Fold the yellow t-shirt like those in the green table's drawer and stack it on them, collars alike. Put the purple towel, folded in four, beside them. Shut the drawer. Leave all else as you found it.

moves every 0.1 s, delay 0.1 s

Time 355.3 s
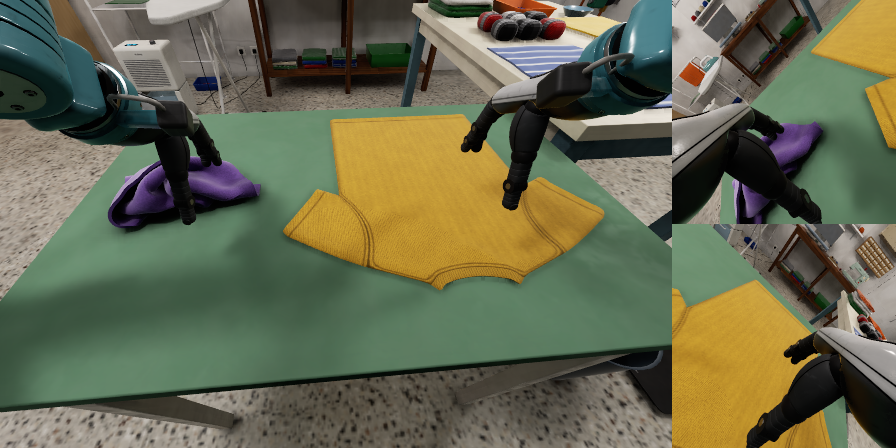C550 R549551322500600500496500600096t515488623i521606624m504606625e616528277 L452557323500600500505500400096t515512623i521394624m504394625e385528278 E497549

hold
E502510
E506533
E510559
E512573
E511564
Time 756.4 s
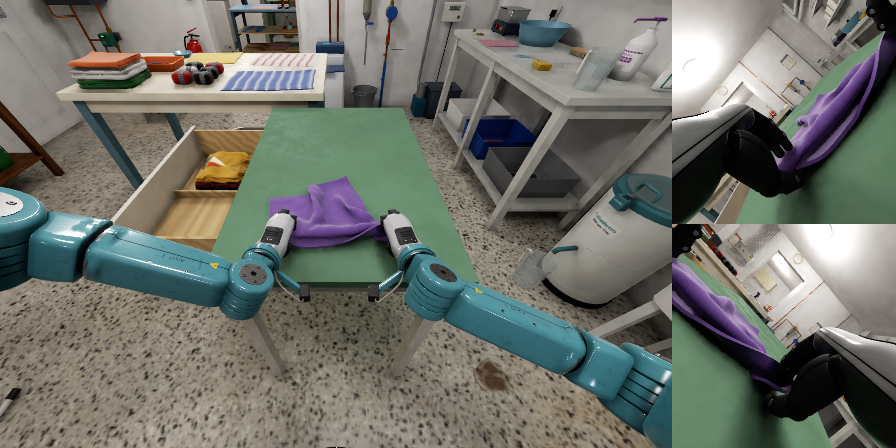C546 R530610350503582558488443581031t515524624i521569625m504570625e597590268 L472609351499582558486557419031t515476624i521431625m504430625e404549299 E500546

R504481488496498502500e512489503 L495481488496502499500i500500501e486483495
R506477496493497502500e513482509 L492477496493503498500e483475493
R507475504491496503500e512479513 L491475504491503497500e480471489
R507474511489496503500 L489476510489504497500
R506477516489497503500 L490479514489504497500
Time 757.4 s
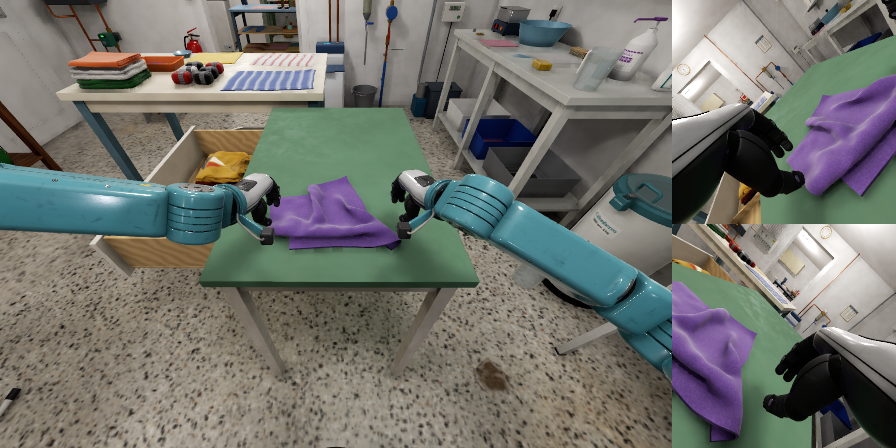C546 R535592360495595532485468593031t515524624i521569625m504570625e599573283 L463592358506595532482533407031t515476624i521431626m504430625e393528292 E500546

R501497529493500499500 L493496522493500501500
R501497529494500499500 L492497522493500501500
R501497528494500499500 L493498521493500502500
R501498522495500499500 L495498516495500501500
R500498514497500499500 L497498510497500500500
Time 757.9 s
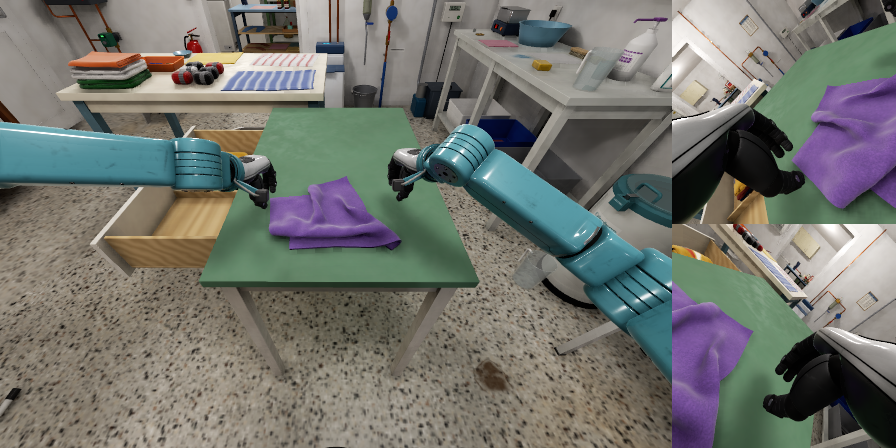C546 R536591375496598519484481597031t515524624i521569625m504570625e590567292 L460591369504598519481520404031t515476624i521431626m504430625e398523295 E500546

R500499506 L498499505
hold
hold
R500500500
R499500501
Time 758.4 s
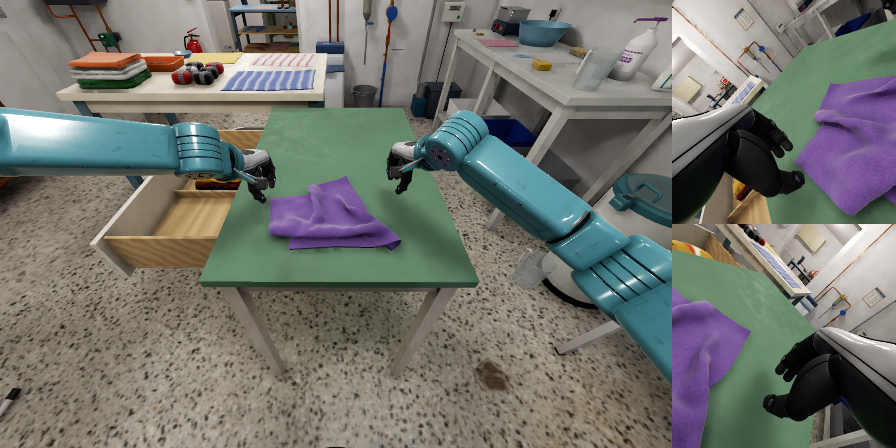C546 R536590377497598517484482597031t515524624i521569625m504570625e589566293 L459590371504598518481518403031t515476624i521431626m504430625e399523295 E500546

R495502506499499500500 L500502504499499501500
R490504512498497499500 L500504508498498501500
R484505518498496499500 L500506511498498500500
R481506522498496499500 L500508513498497500500
R479506523497495499500 L500508514497497500500e515501508
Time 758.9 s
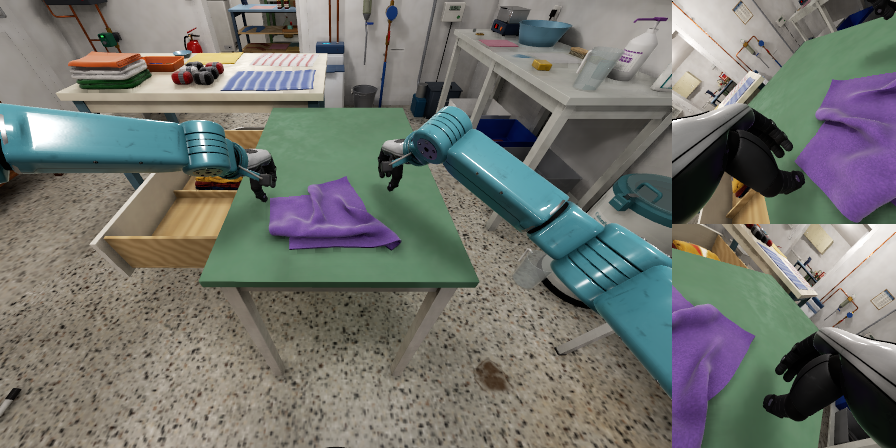C546 R529593384497599514479486597031t515524624i521569625m504570625e580564298 L459593375502599515484515402031t515476624i521431626m504430625e403524298 E500546

R479507523497495499500 L500508515497497501500
R479506523498495500500 L500507515497497501500
R480506523498495500500 L500508513497497500500
R482506521498496499500 L500506512498497500500
R485505517499496499500 L500506510
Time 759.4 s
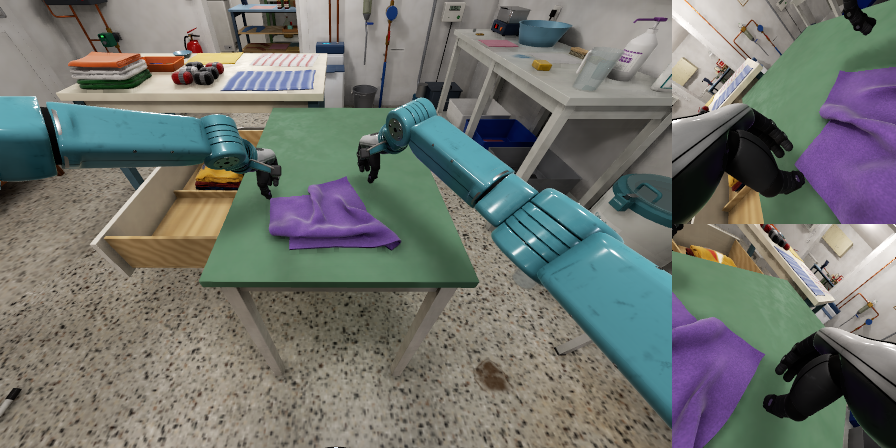C546 R519597396497600507470492595031t515524624i521569625m504570625e557554304 L459597382501600509490509401031t515476624i521431626m504430625e411526302 E500546

R489503512 L500505509499498500500
hold
R499500501500500499500 L500501502
hold
R499500501500500500500
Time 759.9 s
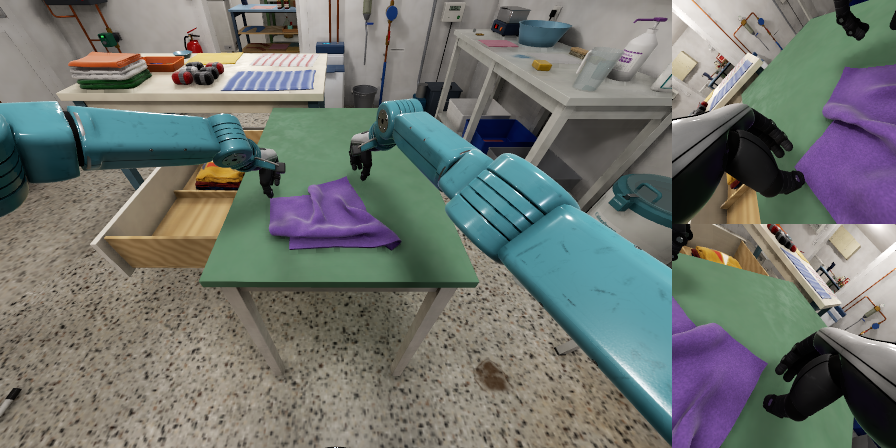C546 R516597399498600507467493594031t515524624i521569625m504570625e544545304 L459599385501600508492508401031t515476624i521431626m504430625e413528303 E500546

Re501501500
R500500500
Re502501500
hold
hold
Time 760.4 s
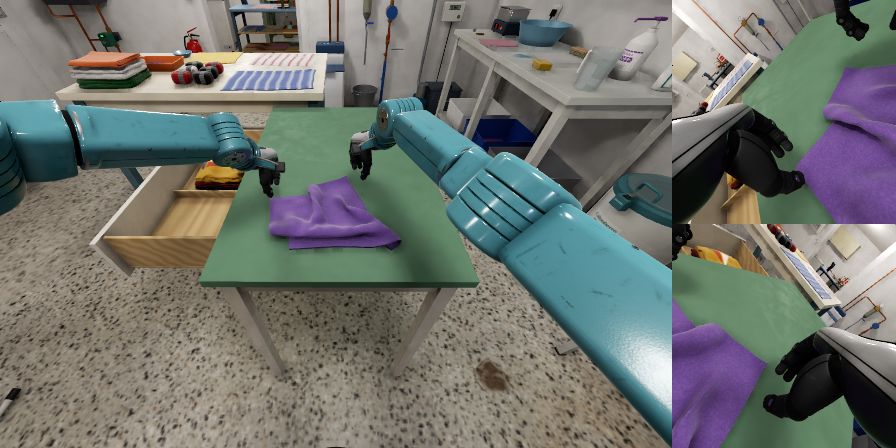C546 R516597399498600507467493594031t515524624i521569625m504570625e544545304 L459598385501600508492508401031t515476624i521431626m504430625e413528303 E500546

hold
R500500499 L501500499 B501500500
R500500497 L501500497 B503500500
R501500496 L501500496 B505501500
R502501494 L501500494 B506501500
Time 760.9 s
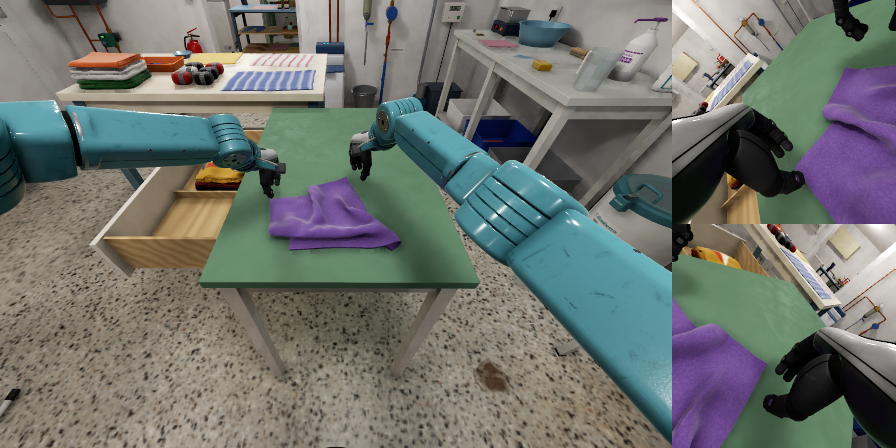C546 R516597398498600507468493594031t515524624i521569625m504570625e550549305 L460598384501600508492508401031t515476624i521431626m504430625e412528303 E500546

R501500492 L500500492 B507501500
R502500490 L502500490 B509502500
R503500489 L503500489 B511502500
R502501488 L502501488e497493498 B512502500
R502500486 L502500487e496492497 B513502500
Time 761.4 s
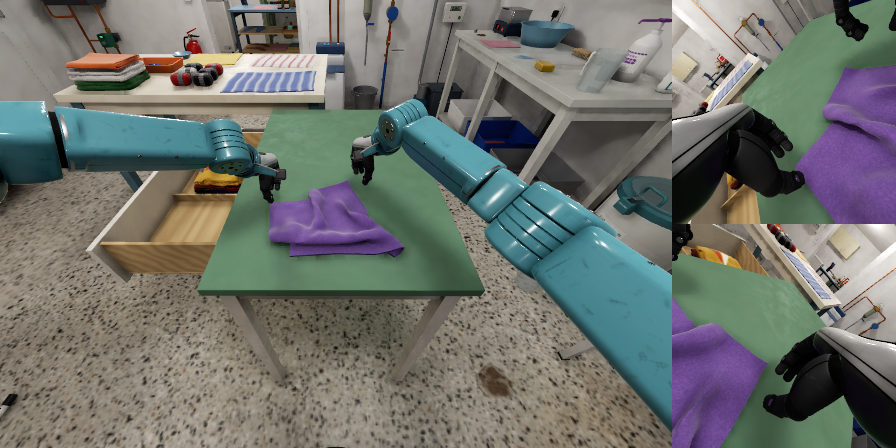C546 R517597393498600507467492594031t515524624i521569625m504570625e562556304 L461598378501600508492508401031t515476624i521431626m504430625e410525301 E500546

R503500485 L502500485e495495497 B514502500
R503500485 L502500485e494497497 B514502500
R503501484 L503500485e494498497 B515503500
R503500484 L503500484499500501500 B515503500
R502500484 L503500484 B515502500
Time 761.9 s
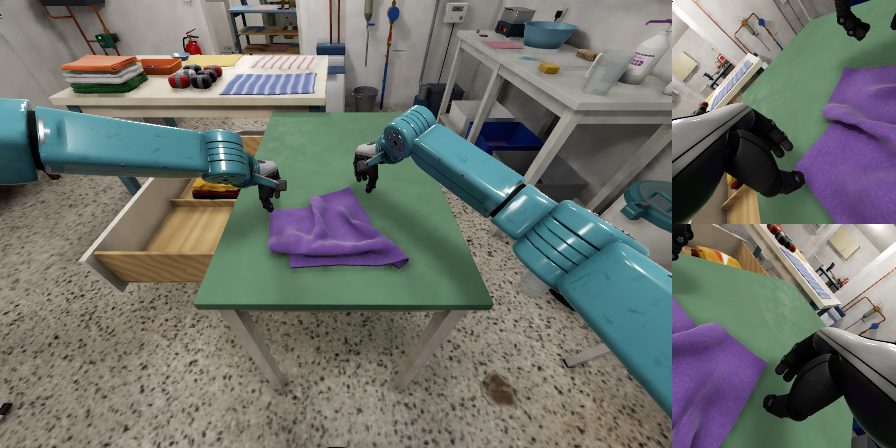C546 R519597384498600508468492594031t515524624i521569625m504570625e572560301 L462598370500600508492508401031t515476624i521431626m504430625e407523300 E500546

R503501483 L503500483 B515502500
R504500484 L503500484 B515503500
R503500485 L502500485 B515503500
R501500485 L502500485 B515502500
R503500486 L503500486 B513502500
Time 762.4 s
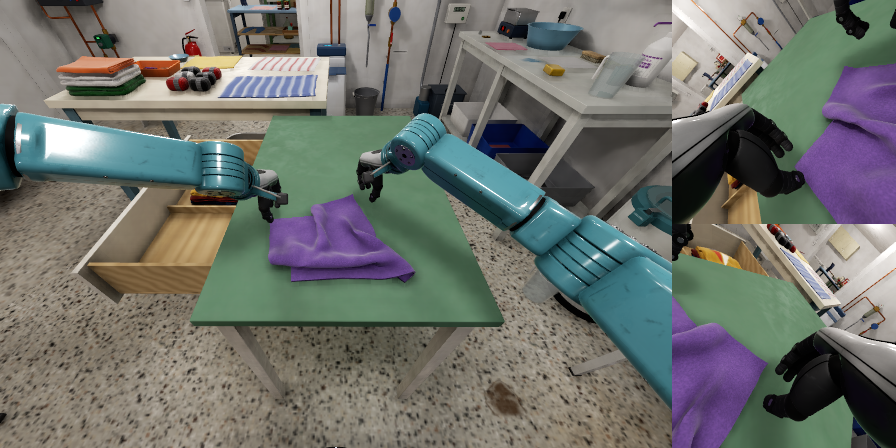C546 R520597376498600507468492594031t515524624i521569625m504570625e580564298 L463598361500600508492508401031t515476624i521431626m504430625e403523298 E500546

R503500488 L503500487 B512502500
R502500488 L502500487 B511502500
R501500490 L501500490e498496498 B510502500
R502500491 L501501492e500496499 B508501500
R501499493 L502500492 B507501500
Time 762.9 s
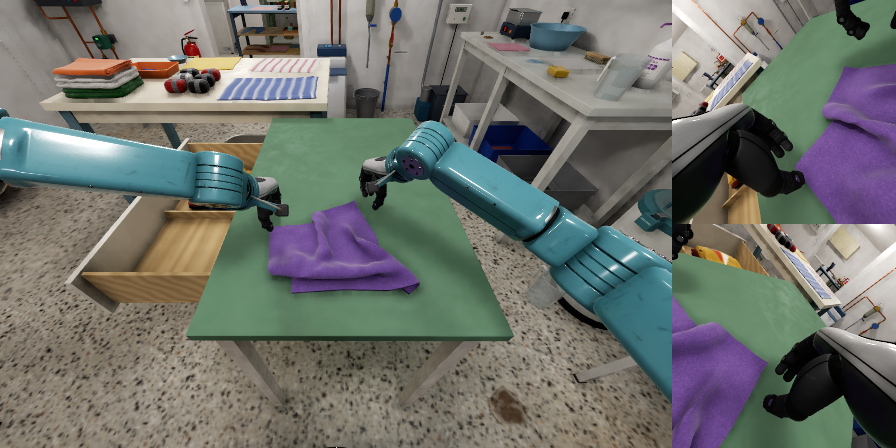C546 R521597370498600507467492594031t515524624i521569625m504570625e584566296 L464599355500600507491507401031t515476624i521431626m504430625e402522297 E500546

R501500495 L502500494 B505501500
R500500497 L500500497 B503501500
R500500498 L500500498 B502500500
hold
hold
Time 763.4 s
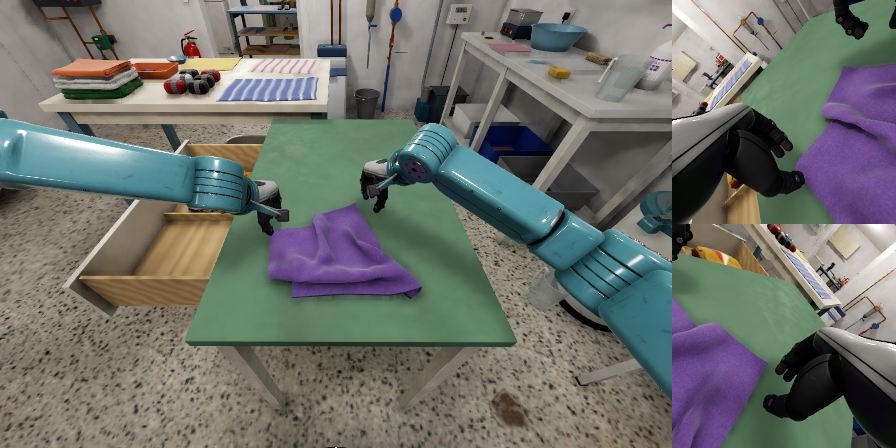C546 R521597368498600507468493594031t515524624i521569625m504570625e585566295 L465599353500600507491507401031t515476624i521431626m504430625e402522297 E500546

hold
R499500501
R495502505499499500500 L500502503499499500500
R491505510499498500500 L500505506
R486507515498497499500 L499507509498498500500
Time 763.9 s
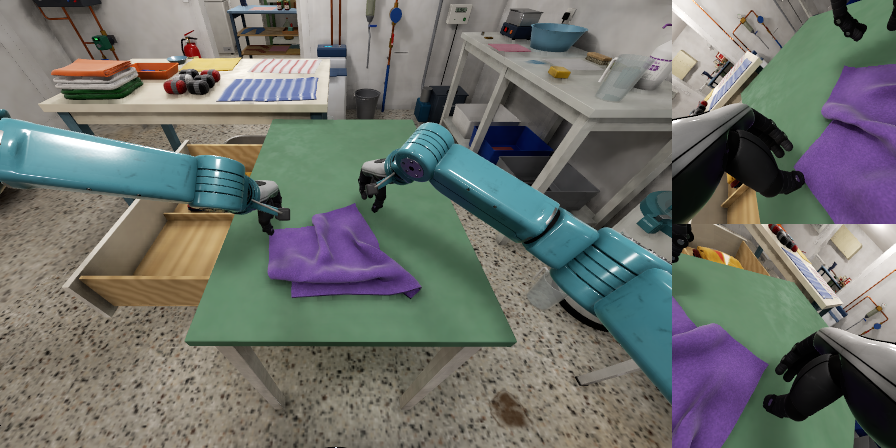C546 R519598370498600506466494594031t515524624i521569625m504570625e582566297 L465600354500600506492506400031t515476624i521431626m504430625e402522297 E500546

R483508519498496499500 L499509510497498500500
R482510520498495499500 L500510511497497500500
R483512519498495499500 L500511511497497500500
R485515517498496499500 L500514510498498500500
R487518514499497499500 L499517509499498500500
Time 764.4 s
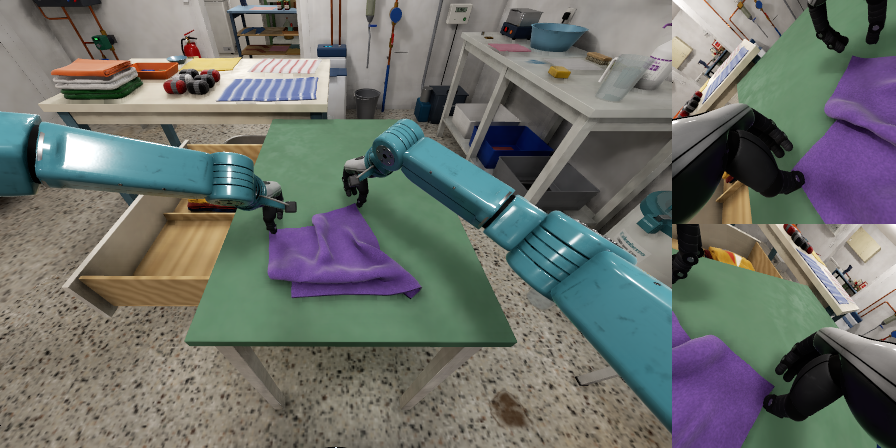C546 R510605380500600501458499591031t515524624i521569625m504570625e566563301 L464605360500600501497501400031t515476624i521431626m504430625e407526300 E500546

R491516510499497500500 L500515507
R495512506500498500500 L501510504499499500500
L500505501
R500502500
R500501500500500500500
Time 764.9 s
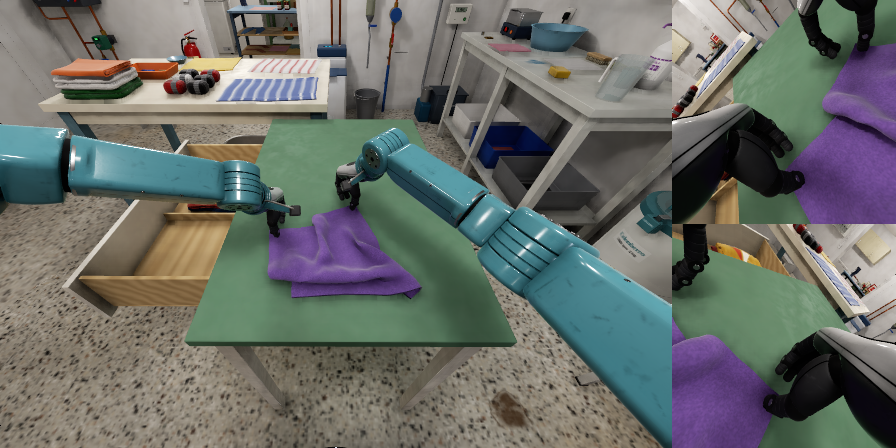C546 R508610383500600500456500590031t515524624i521569625m504570625e560562302 L464610362500600500499500400031t515476624i521431626m504430625e409529302 E500546

hold
hold
L500501500
R500502500 L500503500
R500506500 L500506500
R500508500 L500508500
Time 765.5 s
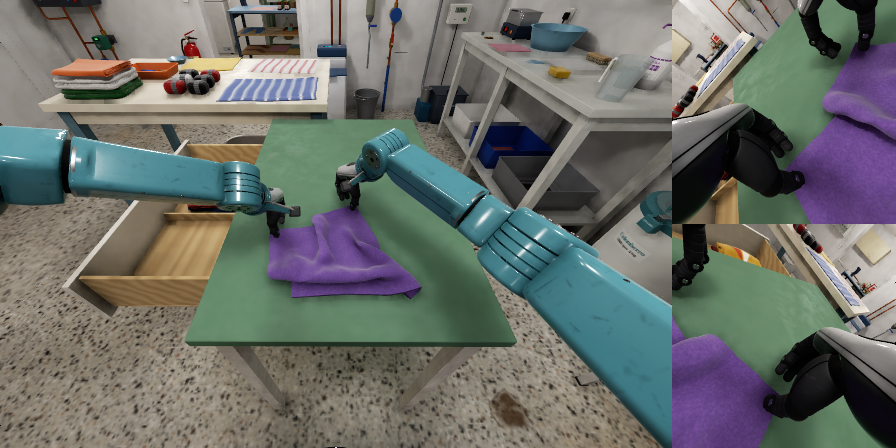C546 R508611383500600500456500590031t515524624i521569625m504570625e559563302 L464611362500600500499500400031t515476624i521431626m504430625e409530302 E500546

R500507500 L500508500
R500505500 L500505500
R500504500 L500503500
R500503500 Lt501499500
R500503500
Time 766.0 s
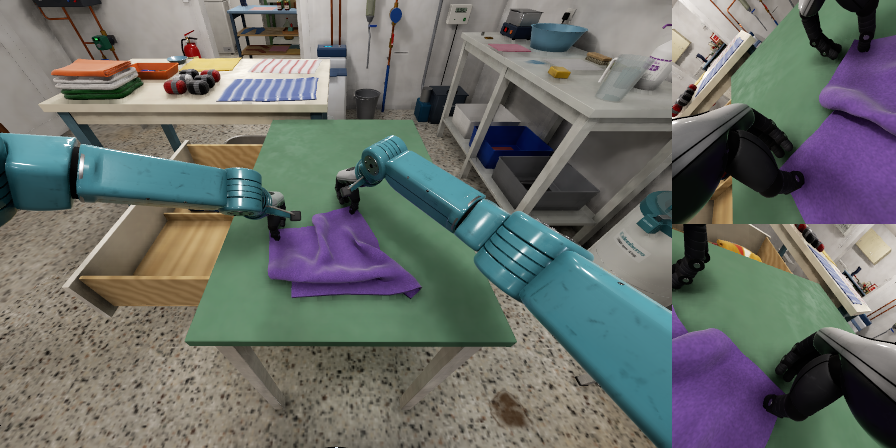C546 R508614383500600500456500590031t515524624i521569625m504570625e559564302 L464613362500600500499500400031t514476624i521431626m504430625e409532302 E500546

R500504500
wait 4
R501503500t500504500i500496500m500495499 L500503500t501495500i500506499m500504500
R501503499m500495500 L500503499
R502503498i500496500m500495500 L500503497i500506500m500504501
R502503498t500504500i500496500m500496500 L500503497t501495500i500504500m500504500
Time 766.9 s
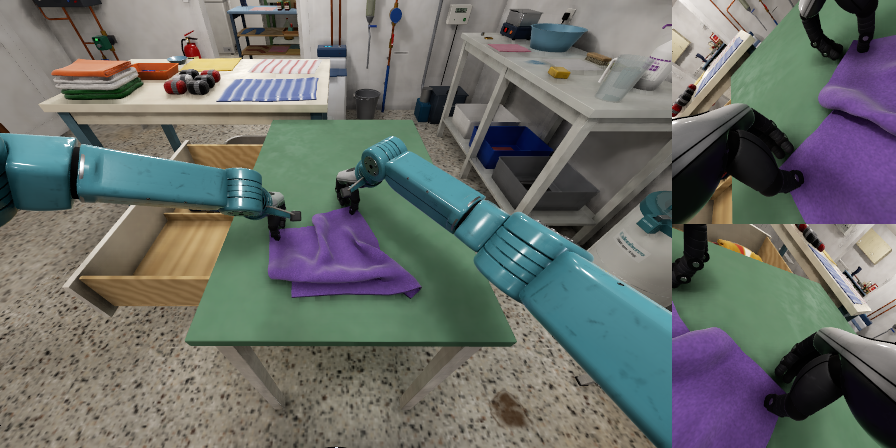C546 R508614383500600500456500590025t515526624i521566625m504566625e560564302 L464613362500600499499499400024t514474624i521436625m504434625e409532302 E500546

R502503498t500504500i500496500m500495500 L500503497i500504500m500505500
R502503497i500496500m500495500 L500503497t501496500i500505500m500505500
R502503497t500504500i500496500m500495500 L499503497t501496500i500505500m500505500
R502504498i500496500m500495500 L499503497t501496500i500505500m500505500
R502504498t500503500i500495500m500495500 L500503497t501496500i500506500m500505500
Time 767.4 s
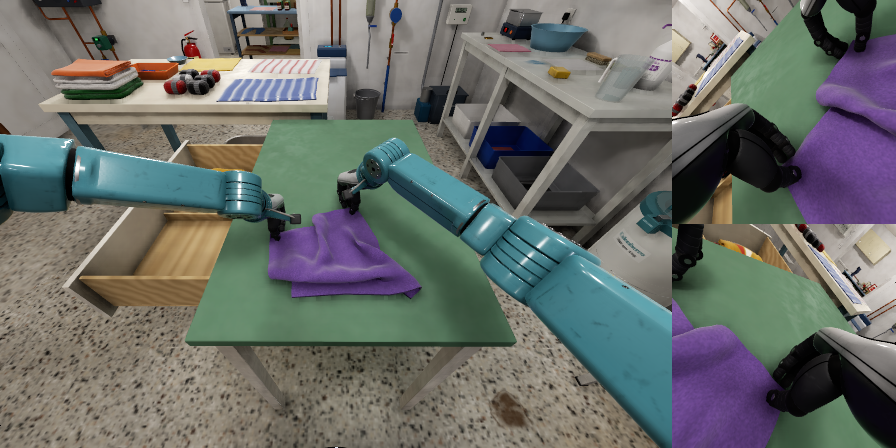C546 R509614381500600500456500590013t515532624i521560625m504559626e562565301 L464613360500600500499500400012t515468624i521441626m504440625e408531302 E500546

R502503497t500504500i500495500m500494500 L500503497i500507500m500505500
Rt500504500i500494500m500494499 Lt500496500i500507499m500506499
R502504499t500504500i500494500m500494499 Lt500496500i500508498m500506499
Rt499504500i500494499m500494499 Lt500495500i500507498m500505500
R501504500t499505500i500493499m500495500 Lt500499500i500503499m500505500
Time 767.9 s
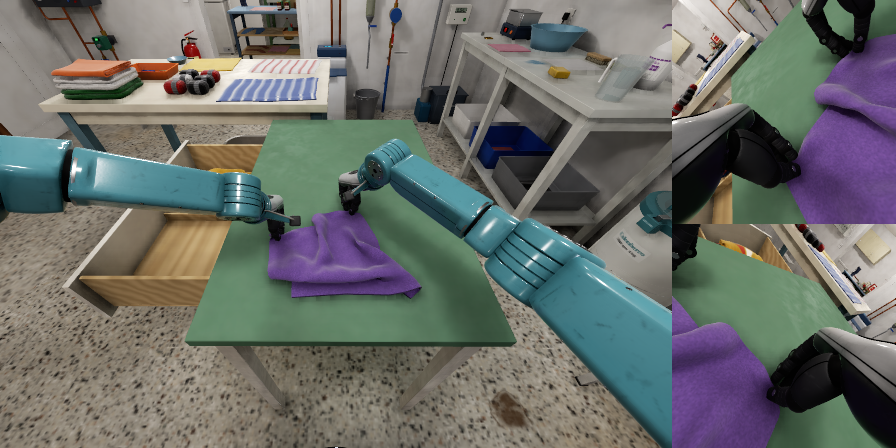C546 R509614380500600500456500590003t516535624i521554626m504552626e563566301 L464613359500600500499500400003t515465625i521447626m504448625e408531302 E500546

Rt499501499i500496499m500499499 Lm500505500
R501503500t500513496i499491497m500495497 Lt501488496i499510496m500503498
Rt501524491i498485493m500491495 Lt502477492i498517493m500506496
Rt502531486i498480490m501488494 Lt503469486i497522490m501508494
hold
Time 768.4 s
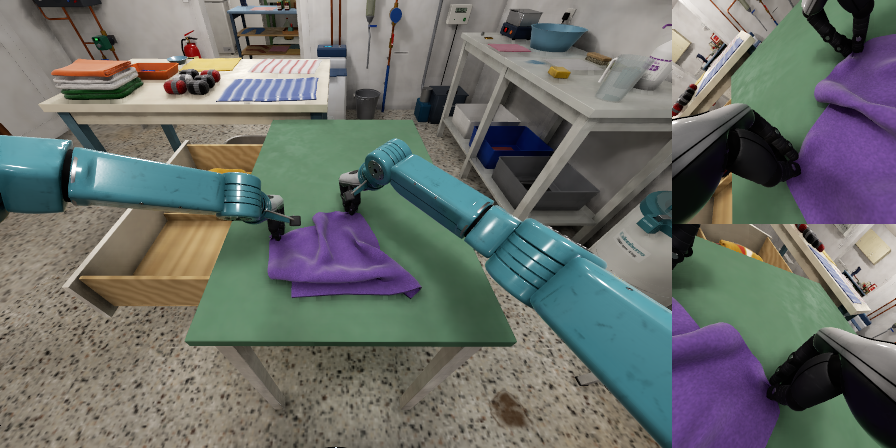C546 R509613380500600500456500590000t516536625i521550625m503551626e563566301 L464613359500600500499500400000t516463625i522449626m504451625e408531302 E500546

hold
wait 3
Lt503471487
R501501500 L499501500501500500500
R502497499501501500500 L499497500502501500500
R503491498503502501500 L499491501503501500500
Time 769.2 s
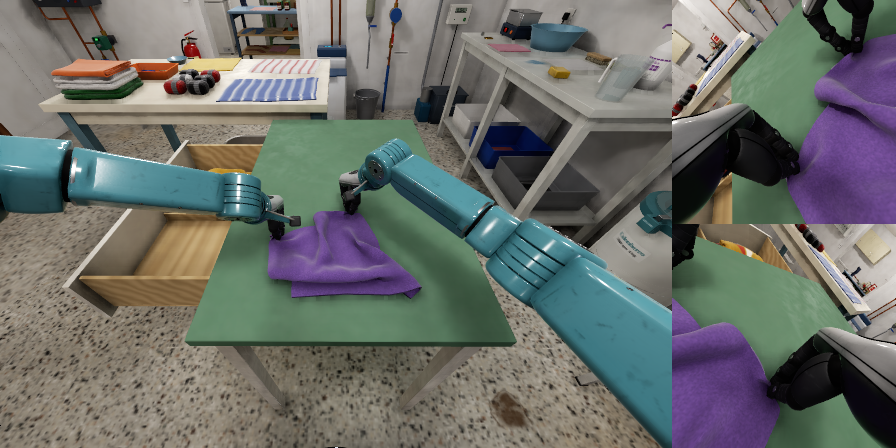C546 R509613380500600500456500590000t517537625i520550625m507551626e564566300 L464613359500600501499501400000t516460624i521455624m506450625e407531301 E500546

R504485497504503502500 L499484501504502499500m498510495
R504481497504503502500 L499481501504502499500
R504481497504503502500i499481491 L500482500504502500500m500510495
R504482497504503502500 L500482501505502500500t505473488i497516492
R504482496504503502500 L500481501505502500500e496489496
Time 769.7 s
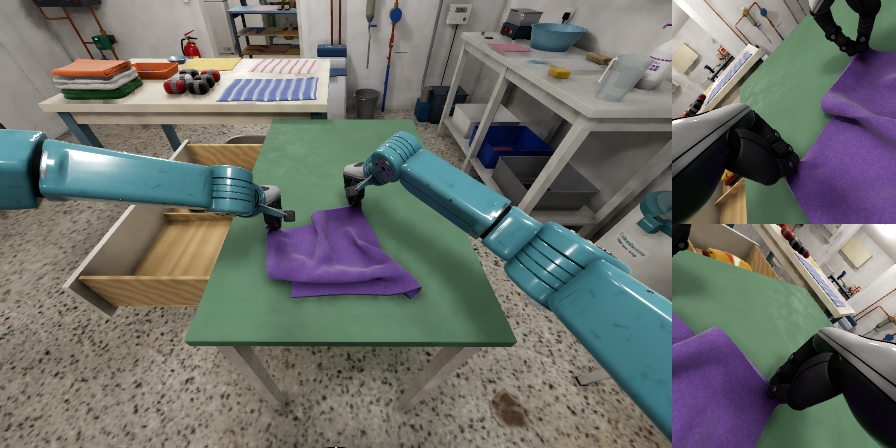C546 R511604379497600508461492592000t517537625i520549625m507550626e572567299 L464604359501600508495508400000t514460624i521454624m504451625e403528299 E500546

R503483497503502501500 L499483501504501500500i497517491
R503488498502501501500 L500488501503501500500m500510495
R502493499502501501500 L500494500
hold
R500499500 L500499500t504472487
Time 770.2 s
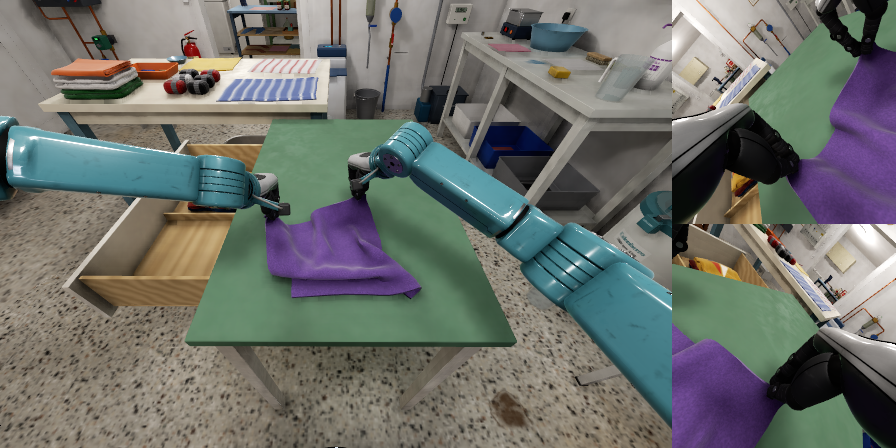C546 R513598378495599513464486592000t517537625i520549625m507550626e575566298 L464598360501599514493514401000t515460624i521454624m506450625e402524297 E500546

hold
hold
hold
R502493497500501500500 L500494500501500500500
R505485495501503501500 L501486501502501500500
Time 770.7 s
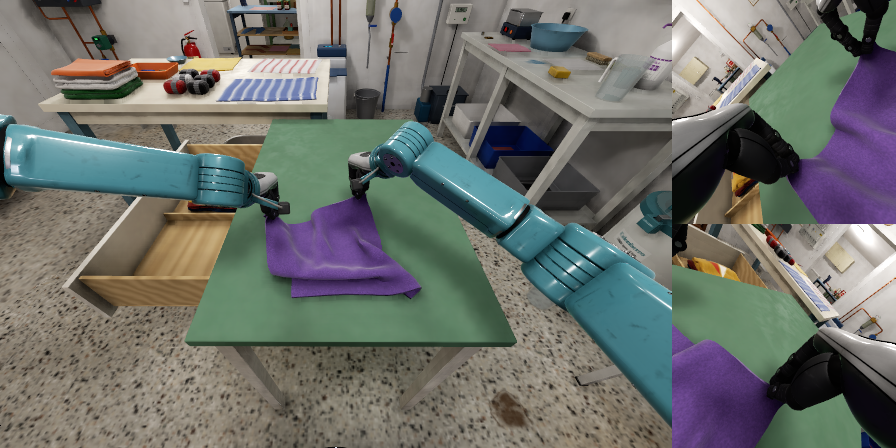C546 R513597377495599513465486592000t517537625i520549625m507550626e575566298 L464597360501599514493514401000t515460624i521454624m506450625e402524297 E500546

R508478493503504501500 L501478501503502500500
R508474491504504501500 L502473501504502500500
R509472491503505501500t503525488 L502471501504501499500e497485494
R509472491503505501500m499494497 L501471501504501499500
R509471491503505501500 L501472501503502500500
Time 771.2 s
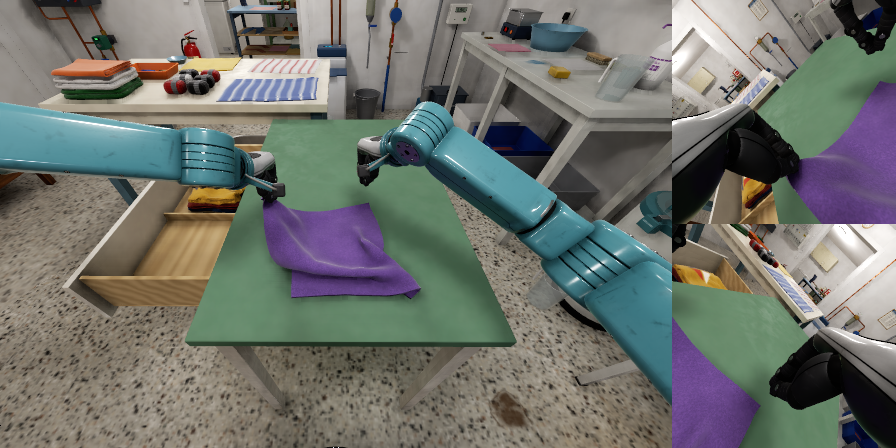C546 R518583373494598520473479594000t515541623i521548625m506545623e582564297 L465583361503598521491521403000t515460624i521454624m506450625e399518294 E500546

R508471492503505501500i498484491m499496497e509489502 L502472501503502500500
R507471493503504501500t504526488 L502471502504502500500
R506471494503503500500 L502470503504501500500e499487494
R506470495503503500500t503521491i497486493m500497498 L503470503503501500500e500486494
R506470495503503501500t501512495i498491496m500499500 L503470503503501500500e502487495
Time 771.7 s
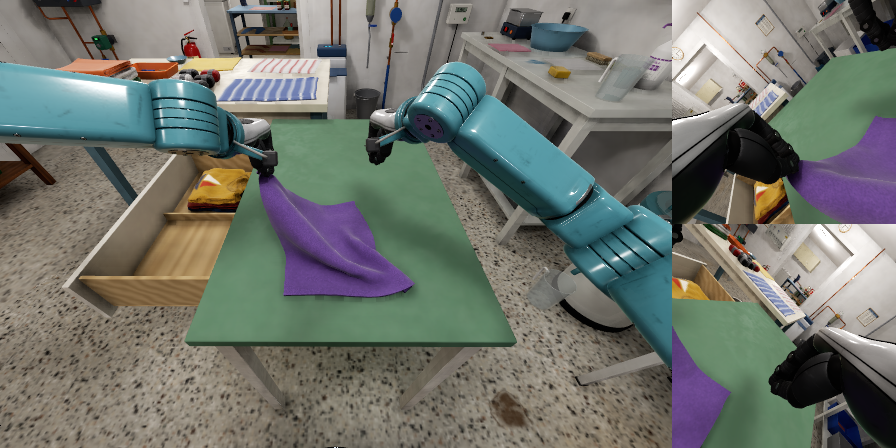C546 R521566369495596526480473594000t515543623i523549625m504546623e585557298 L466566362503596527488527405000t515460624i521454624m506450625e398511291 E500546

R506470495503502501500t500504498i498496499m500502501 L503470504504501499500e501487494
R505469495504502500500t499498500i499500500m500503501 L503469504504501499500
R505470495504503500500 L503469504504501500500
R505470496503503501500 L503470504503501500500
R505470495503502501500i500501500 L503470504503501499500
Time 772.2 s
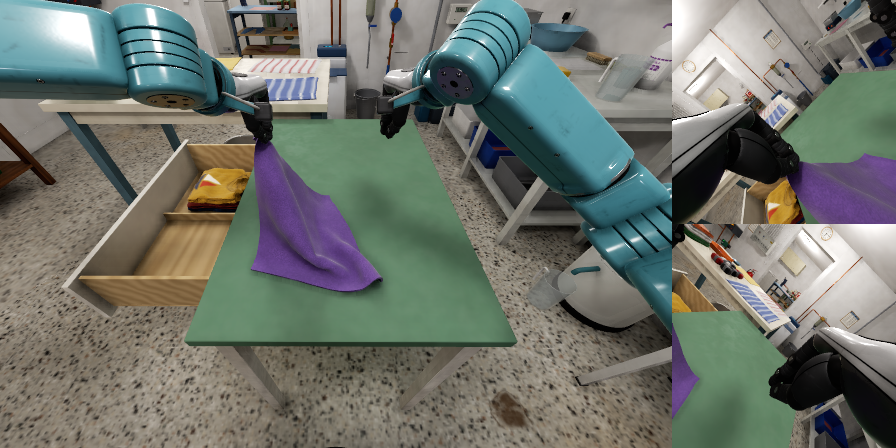C546 R524550367495594533485467593000t514539624i522548625m504549624e586550299 L468550364505594533486534407000t515460624i521454624m506450625e399504288 E500546

R505471495503502500500 L502471504504500499500
R504478496503502500500 L502477503503500500500e503490496
R503486498 L502486502e503492497
R502493499 L501493501501500500500e501496498
R501498500500501500500
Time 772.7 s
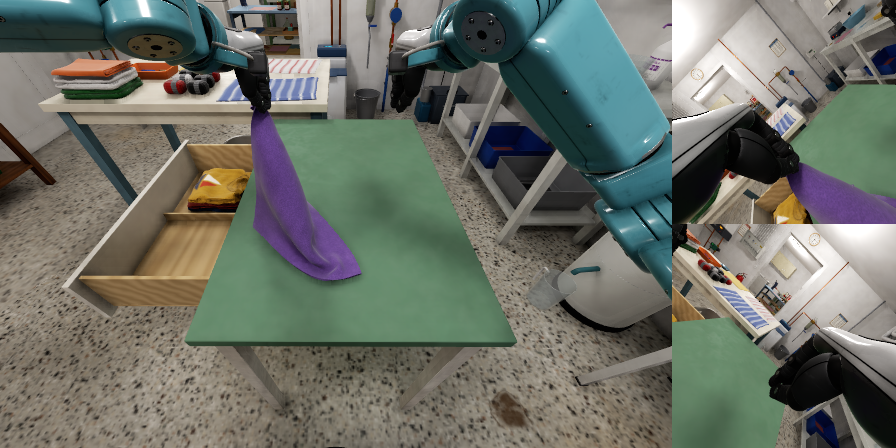C546 R526539365495593537488463592000t514538624i522548625m504549624e586545300 L469539366506593537486538408000t515460624i521454624m506450625e400501286 E500546

hold
hold
hold
hold
hold
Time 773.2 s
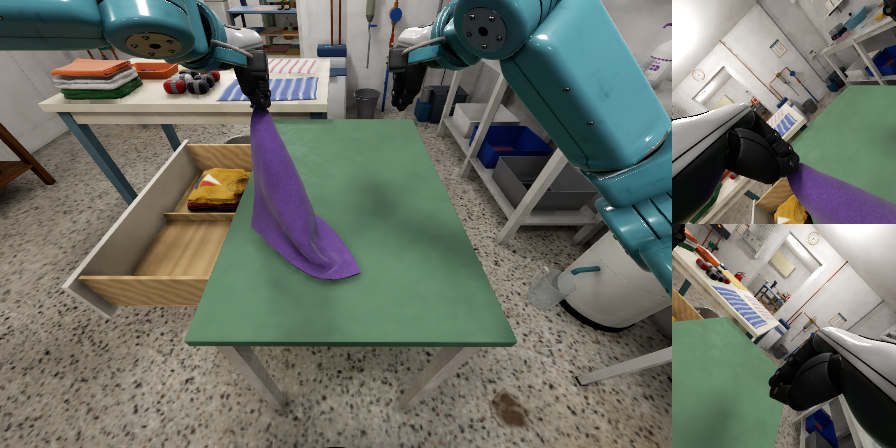C546 R526539365496593537488463592000t514538624i522548625m504549624e586545300 L469539366506593537486538408000t515460624i521454624m506450625e400501286 E500546

hold
hold
hold
hold
hold
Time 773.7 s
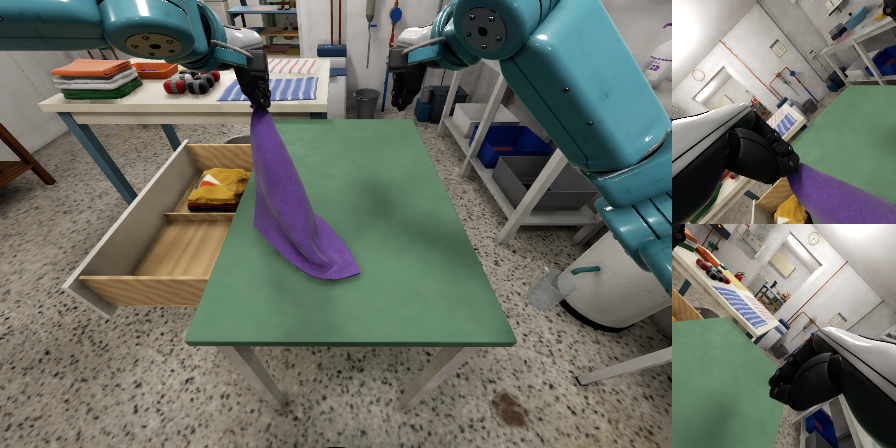C546 R526539365496593537488463592000t514538624i522548625m504549624e586545300 L469539366506593537486538408000t515460624i521454624m506450625e400501286 E500546

hold
hold
hold
hold
hold
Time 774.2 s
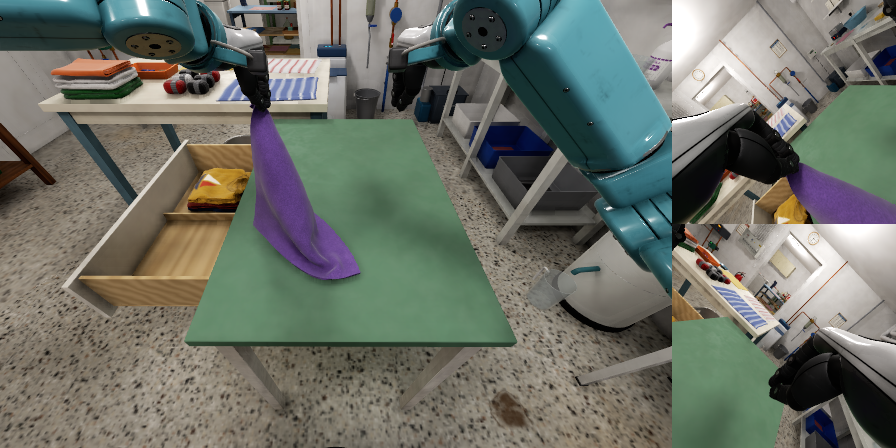C546 R526539365496593537488463592000t514538624i522548625m504549624e586545300 L469539366506593537486538408000t515460624i521454624m506450625e400501286 E500546

hold
hold
hold
hold
hold
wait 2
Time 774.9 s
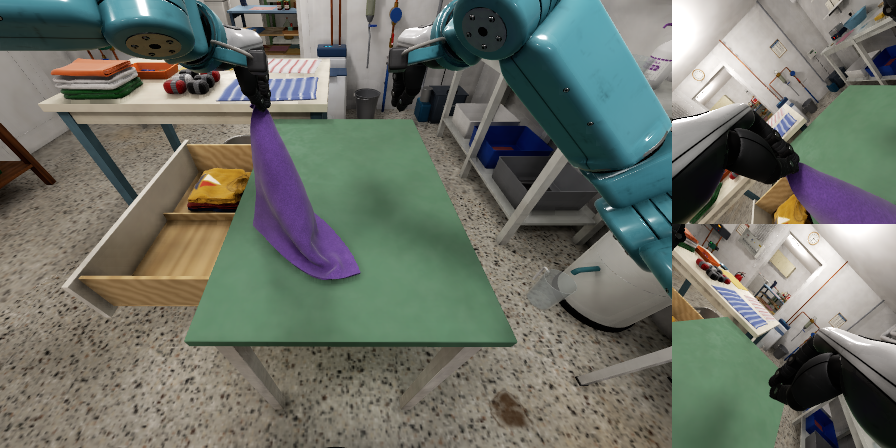C546 R526539365496593537488463592000t514538624i522548625m504549624e586545300 L469539366506593537486538408000t515460624i521454624m506450625e400501286 E500546

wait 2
R500505500499499500500t501501499i501504501m500501500 L504506497499500500500
R501510500498497500500t500493500i502512502m500510501 L507512495498500500500
R503516501497496500500t500483500i502523502m500518501 L510517493497499501500
R503519501496496499500t500480501i501526501m500521501 L511520492496498501500
R503520501496496499500m500513500e507507496 L508523491496498501500
